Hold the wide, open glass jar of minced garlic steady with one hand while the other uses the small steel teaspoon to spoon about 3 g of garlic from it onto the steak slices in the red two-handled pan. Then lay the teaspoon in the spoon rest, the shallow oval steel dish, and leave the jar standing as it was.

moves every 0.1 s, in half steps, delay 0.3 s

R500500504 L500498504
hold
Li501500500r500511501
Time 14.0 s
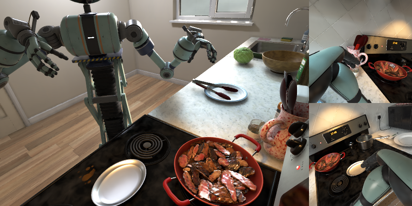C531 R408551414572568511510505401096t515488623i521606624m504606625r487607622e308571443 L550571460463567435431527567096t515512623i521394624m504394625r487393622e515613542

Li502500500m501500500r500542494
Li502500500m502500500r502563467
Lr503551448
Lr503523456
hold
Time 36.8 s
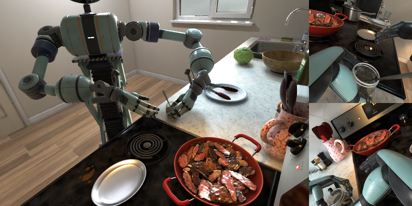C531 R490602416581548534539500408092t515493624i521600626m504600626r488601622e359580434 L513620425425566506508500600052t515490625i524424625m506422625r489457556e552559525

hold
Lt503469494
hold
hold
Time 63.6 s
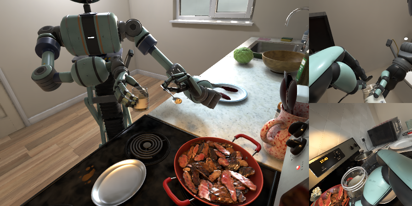C531 R482576387573546449453481414053t515511624i521579625m504580625r488578622e378570434 L507577396410507458511599492000t514458624i523447625m506448625r490457556e524596488

L516522435507464500500
L518520436506464501500
L515518441509468505500
L514514450512472507500
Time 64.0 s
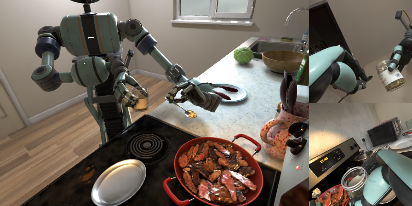C531 R482576387573546449453481414053t515511624i521579625m504580625r488578622e378570434 L511583380423511437513599500000t514458624i523447625m506448625r490457556e522596484

L511508462515480514500
L510504476516486519500
L509500489519492523500
L508498495521496527500
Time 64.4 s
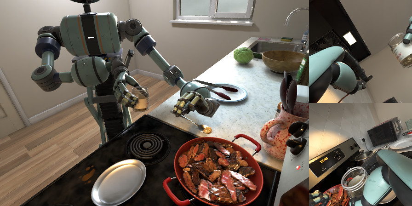C531 R482576386573546449453481414053t515511624i521579625m504580625r488578622e378570434 L515586368434512426505599512000t514458624i523447625m506448625r490457556e518597481

L508496498523498528500
L508494498523500528500e488500486
L508490498520500529500
L509490496520498529500
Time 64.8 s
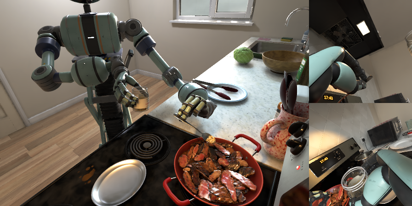C531 R482576387573546449453481414053t515511624i521579625m504580625r488578622e378570434 L516587366434511426488596526000t514458624i523447625m506448625r490457556e518599483

L513486494520498529500
L517484491522500530500
L517482491523500528500
L520480491521498527500
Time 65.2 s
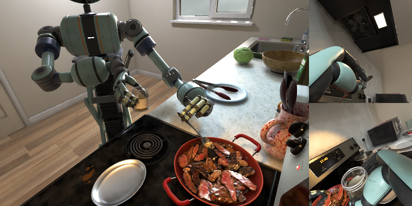C531 R482576387573546449453481414053t515511624i521579625m504580625r488578622e378570434 L519584364432508428466584542000t514458624i523447625m506448625r490457556e518601486

L521482489520500529500
L524482487522500530500
L525482485523500528500
L527482486521498527500
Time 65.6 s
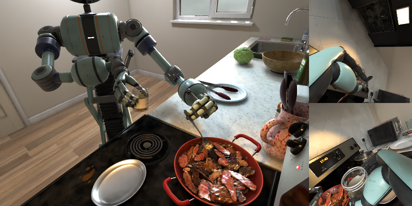C531 R482576387573546449453481414053t515511624i521579625m504580625r488578622e378570434 L523582361430506429451569553000t514458624i523447625m506448625r490457556e522598487

L527482486521498527500
L525484485521500527500
L524484487519500526500
L522488490515498521500
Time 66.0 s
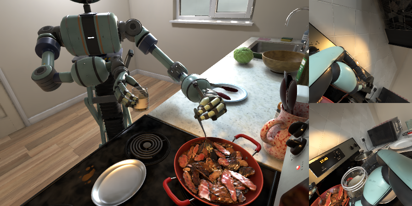C531 R482576387573546449453481414053t515511624i521579625m504580625r488578622e378570434 L530578356429502429438545564000t514458624i523447625m506448625r490457556e527592486

L516490493512498514500
L510492499508500510500
L505494503503500507500
hold
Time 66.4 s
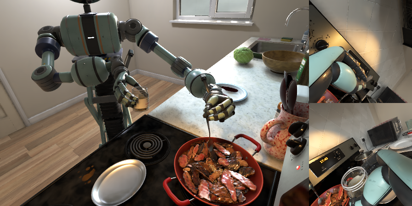C531 R482576387573546449453481414053t515511624i521579625m504580625r488578622e378570434 L534576353429500429433530568000t514458624i523447625m506448625r490457556e531585485

hold
hold
hold
hold
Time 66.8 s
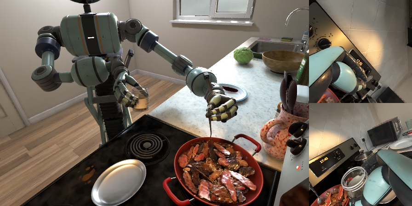C531 R482576387573546449453481414053t515511624i521579625m504580625r488578622e378570434 L535576352429499430432527568000t514458624i523447625m506448625r490457556e532584484

L499496506
hold
hold
hold
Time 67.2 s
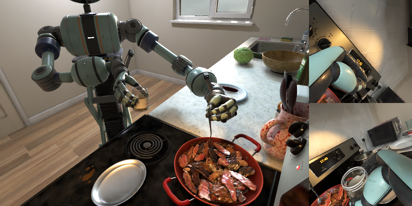C531 R482576387573546449453481414053t515511624i521579625m504580625r488578622e378570434 L534576352429499430432527568000t514458624i523447625m506448625r490457556e532584484

hold
hold
hold
hold
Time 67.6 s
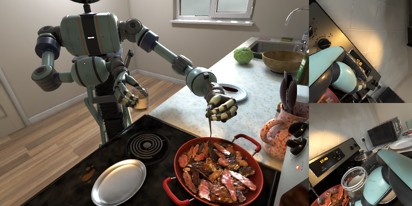C531 R482576387573546449453481414053t515511624i521579625m504580625r488578622e378570434 L534575352429499430432527568000t514458624i523447625m506448625r490457556e532584484

hold
R500498504496498502500 L495496509498500496500
R500498504492498502500e496488495 L490492513494500491500
R499498506486496503500t503531494i499484497r501496499 L484490516490500485500
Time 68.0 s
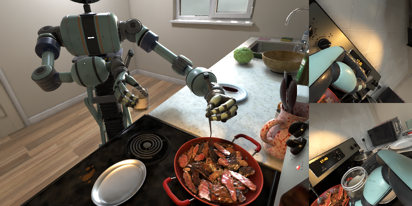C531 R482576387573546449453481414053t515511624i521579625m504580625r488578622e378570434 L534575352429499430432527568000t514458624i523447625m506448625r490457556e532584484

R499498506482494503500 L477486519486500480500
R499500506476492504500 L471482525481500477500
R499500506474492505500 L469482528478500475500
R499500506473490507500 L469484533476502474500
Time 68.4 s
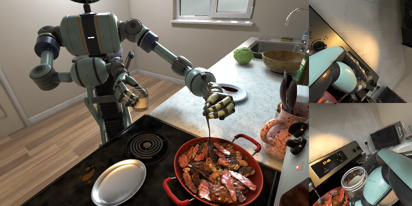C531 R482576387574542447456472415053t516511624i521579625m504579625r488577621e376569433 L531574354429502430435538566000t514458624i523447625m506448625r490457556e531586486

R499500506473490507500 L469484540476504474500
R499500506473490507500e488522504 L469484551474508477500
R499502506473490507500t500531494m500490498e488532509 L469486563474512482500
R499502506473490507500 L470488573473516483500
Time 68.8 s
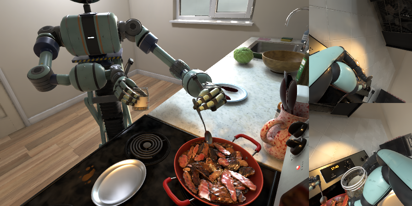C531 R482576387576535445463453420053t517511624i521579625m504579624r488577621e374570432 L525571360429504430446560559000t514458624i523447625m506448625r490457556e528592489

R499500506474490505500 L470490577472520485500e484520504
R499500506474490505500 L469492582472522488500e485520502
R499500506471490506500 L468492584472522488500
R499498506471492506500 L468490584472522488500
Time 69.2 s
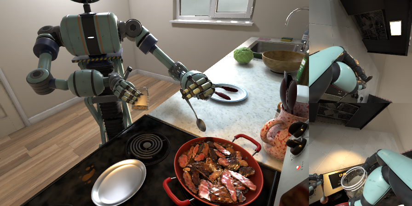C531 R482577388578528444471436428053t516511624i520579625m504579625r488577621e370574433 L518568375422501437461577550000t514458624i523447625m506448625r490457556e527598496

R499500506474492505500 L468490584472522488500
R500498504476492504500 L470490585471524487500
R500500504481492505500t499531494r500498500 L470490585471524487500
R498498503485494502500 L469490582472522488500
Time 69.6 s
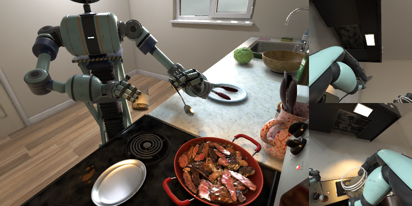C531 R482577389581519445479422441053t516511624i520579625m504579625r488577621e368573432 L511567392413498450476589538000t514458624i523447625m506448625r490457556e527601503

R500498504489496503500 L468490581473522486500e494504494
R500498504 L468490581472524488500
L467492578476526490500
L468496572478528494500
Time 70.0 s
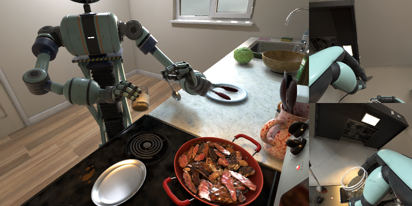C531 R482577389583515446483415450053t515511624i520579625m504579625r488577621e367573432 L504565410407498465490597521000t514458624i523447625m506448625r490457556e527602508

L468498565480530495500
L465502554484530500500
L464504541487530502500t501481492i498510496m500510494
L465504528492528502500
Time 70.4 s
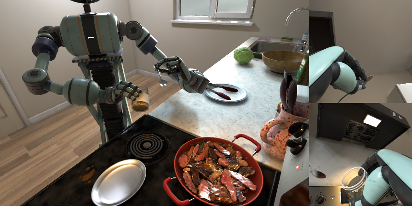C531 R482577389583515446484415450053t515511624i520579625m504579625r488577621e367573432 L497564425401499483498600505000t514458624i523447625m506448625r490457556e527603510

L466504514496522502500
L468502499501514503500
L473500486504508500500
L481498477512502500500
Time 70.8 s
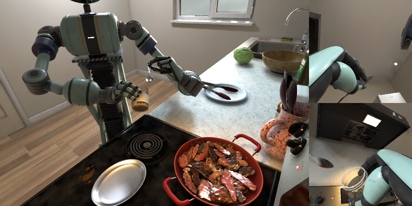C531 R482577389583515446484415450053t515511624i520579625m504579625r488577621e367573432 L489565431400496504496600499000t515458624i523447625m508449625r490457556e524605507

L487496471519500500500e488498462
L494496468523498500500
L496494467524498498500
L498490468527498498500
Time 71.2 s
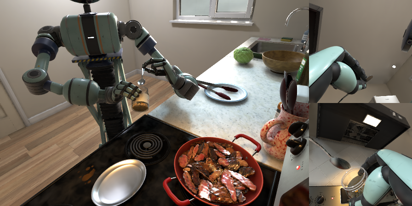C531 R482577389583515446484415450053t515511624i520579625m504579625r488577621e367573432 L485565426400496506496600508000t515458624i523447625m508449625r490457556e523605503

L499488471529498499500
L498490473529498499500
L498490476527498498500
L499490478526496499500
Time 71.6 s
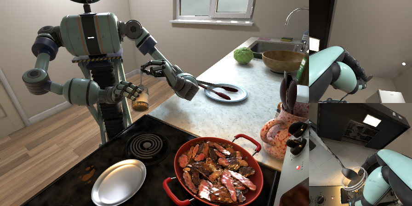C531 R482577389583515446484415450053t515511624i520579625m504579625r488577621e367573432 L485564418400496505497595530000t515458624i523447625m508449625r490457556e525603501

L498490480526496499500
L499492483524498498500
L499492486522498499500
L499494490516498500500
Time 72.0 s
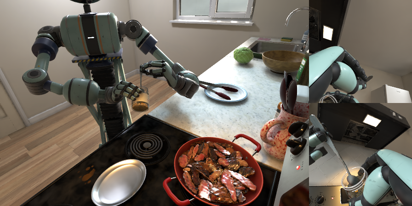C531 R482577389583515446484415450053t515511624i520579625m504579625r488577621e367573432 L484562412400496502498587548000t515458624i523447625m508449625r490457556e528600502

L498496496510500499500
L499496502504500500500
Rt499531494m501490498
L500498504500498500500
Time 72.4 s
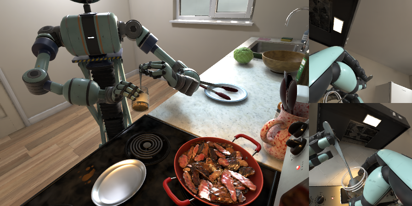C531 R482577389583515446484415450053t515511624i520579625m504579625r488577621e367573432 L484561409400497502498582557000t515458624i523447625m508449625r490457556e531597502

hold
Lt501481491i499510496m497511494
hold
Li498509496m499510494
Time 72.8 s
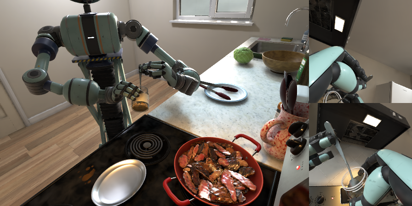C531 R482577389583515446484415450053t514511624i521579625m504579625r488578622e367573432 L484561409400497501498582558000t515458624i523447625m507449625r490457556e531597503

Li497508497m503507497
hold
Lm500508496
Lt501481492i498510496m499510494
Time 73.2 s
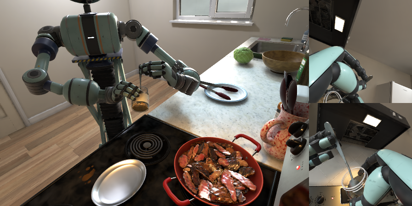C531 R482577389583515446484415450053t514511624i521579625m504579625r488578622e367573432 L484561409400497501498582558000t515459624i524447625m505449624r490457556e531597503

Rt502531494i500485498
hold
hold
hold
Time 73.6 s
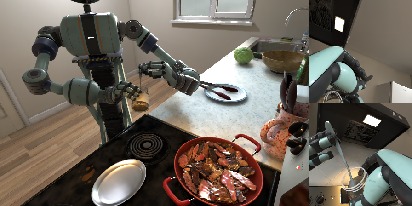C531 R482577389583515446484415450053t514511624i521579625m504579625r488578622e367573432 L484561409400497501498582558000t516459624i524447625m508449624r490457556e531597503

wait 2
L501502503499500502500
L503506499498500503500
L504508498497500505500
L502510497
L501512494496500502500
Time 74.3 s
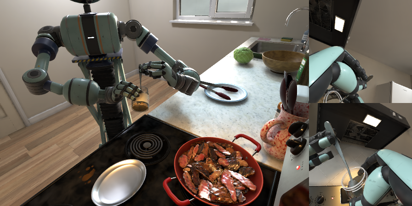C531 R482577389583515446484415450053t514511624i521579625m504579625r488578622e367573432 L484562409400496501497582557000t516459624i524447625m508449624r490457556e530598502

L501510491495500501500
L499512490495500501500
Rt503531494 L498514492493500500500
L500514500486500501500
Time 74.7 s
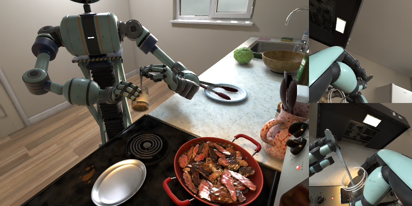C531 R482577389583515446484415450053t514511624i521579625m504579625r488578622e367573432 L485565407400493502495583555000t516459624i524447625m508449624r490457556e528599499

L501514505478500501500
L502518513471500501500
L501520514467502501500
L499520513467502501500i498509496m497510494
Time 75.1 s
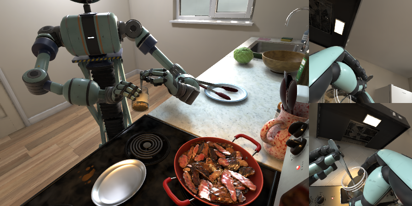C531 R482577389583515446484415450053t515511624i521579625m504579625r488577622e367573432 L485568405400493502495588546000t516459624i524447625m508449624r490457556e524601495

L500518512467502501500
L499516509466502503500
L500516507467502501500m499508496
L499516506468500502500
